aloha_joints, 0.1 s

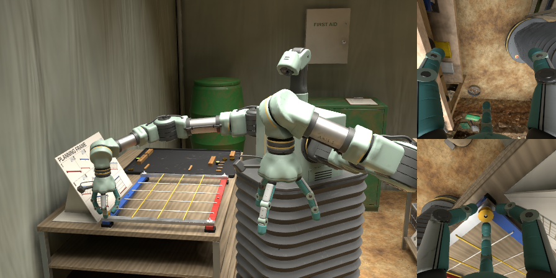R joints 84 40 -97 54 -116 95 -86, 614 -391 59, 0 0 -100, -31 -95 1, 37, tips 0 -26 147, 23 13 146, -23 13 146. L joints 119 72 -90 108 -132 148 -111, 383 417 327, 0 0 -100, 0 -100 0, 142, tips 0 82 147, 71 -41 147, -71 -41 147. Torso joints 357. Base. Camera 904 1159 743, -41 -87 -26, -90 43 -2
[2.077, 1.256, -1.578, 1.882, -2.309, 2.581, -1.931, 1.00, 0.000, 0.082, 0.147, 0.071, -0.041, 0.147, -0.071, -0.041, 0.147, 1.473, 0.696, -1.686, 0.942, -2.029, 1.654, -1.501, 0.26, 0.000, -0.026, 0.147, 0.023, 0.013, 0.146, -0.023, 0.013, 0.146, 0.357, 0.000, 0.000, 0.000]

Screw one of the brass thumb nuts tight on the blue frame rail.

[2.077, 1.256, -1.578, 1.882, -2.309, 2.581, -1.931, 1.00, 0.000, 0.082, 0.147, 0.071, -0.041, 0.147, -0.071, -0.041, 0.147, 1.499, 0.696, -1.748, 0.950, -1.974, 1.618, -2.145, 0.18, 0.000, -0.020, 0.147, 0.017, 0.010, 0.146, -0.019, 0.011, 0.146, 0.357, 0.000, 0.000, 0.000]
